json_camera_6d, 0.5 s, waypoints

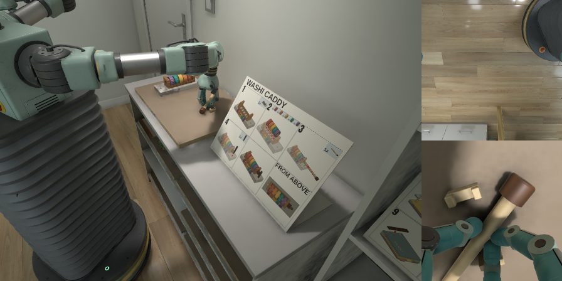R -26 -169 1164, -14 76 63, -96 -27 11, 9, tips 0 -19 147, 2 6 145, -10 6 143. L -860 -483 1123, 0 78 63, 87 31 -38, 142, tips 0 82 147, 71 -41 147, -71 -41 147. Base. Camera 650, 0 -77 -63
{"right": {"position": [-0.026, -0.169, 1.164], "rotation": [-0.256, 0.589, -0.767, -0.956, -0.270, 0.112], "gripper": 0.009, "thumb": [0.000, -0.019, 0.147], "index": [0.002, 0.006, 0.145], "middle": [-0.010, 0.006, 0.143]}, "left": {"position": [-0.860, -0.483, 1.123], "rotation": [0.493, -0.550, 0.674, 0.870, 0.310, -0.384], "gripper": 0.142, "thumb": [0.000, 0.082, 0.147], "index": [0.071, -0.041, 0.147], "middle": [-0.071, -0.041, 0.147]}, "base": [0.000, 0.000, 0.000]}

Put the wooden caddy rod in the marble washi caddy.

{"right": {"position": [-0.045, -0.266, 1.093], "rotation": [-0.402, 0.547, -0.735, -0.912, -0.316, 0.263], "gripper": 0.000, "thumb": [0.000, -0.006, 0.141], "index": [-0.009, -0.005, 0.135], "middle": [-0.001, 0.001, 0.138]}, "left": {"position": [-0.860, -0.483, 1.123], "rotation": [0.493, -0.551, 0.673, 0.870, 0.310, -0.384], "gripper": 0.142, "thumb": [0.000, 0.082, 0.147], "index": [0.071, -0.041, 0.147], "middle": [-0.071, -0.041, 0.147]}, "base": [0.000, 0.000, 0.000]}
